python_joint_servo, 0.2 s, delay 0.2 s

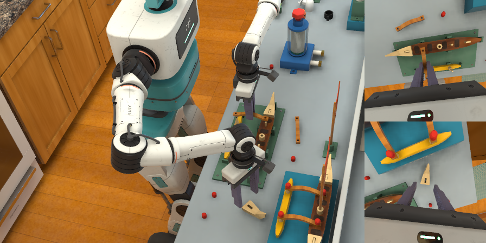R joints 111 71 -125 112 -90 74 -111, 398 -366 59, 0 0 -100, -51 -86 0, 58. L joints 90 2 -94 99 -91 86 -85, 345 -65 90, 0 0 -100, -3 -100 0, 11. Torso joints 367. Base. Camera 661 -1246 1368, -30 62 -72, 95 30 -14
right.servo_j([1.945, 1.247, -2.187, 1.963, -1.566, 1.287, -1.931])
right.gripper.move(0.058)
left.servo_j([1.567, 0.040, -1.637, 1.730, -1.586, 1.510, -1.483])
left.gripper.move(0.011)
torso.move(0.367)
base.move(0.000, 0.000, 0.000)

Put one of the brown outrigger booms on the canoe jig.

left.servo_j([1.558, 0.042, -1.646, 1.730, -1.598, 1.500, -1.481])
left.gripper.move(0.000)
